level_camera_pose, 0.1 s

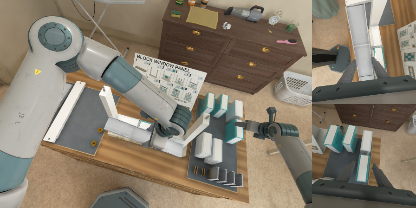R 550 719 288, 11 89 44, 97 0 -25, 67. L 25 634 184, -29 95 7, 25 0 97, 57. Base. Camera 878, 9 87 48, 100 -10 0
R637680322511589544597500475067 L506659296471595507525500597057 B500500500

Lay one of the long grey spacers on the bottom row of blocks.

R637684322512589544597500475067 L507658301471595507525500597047
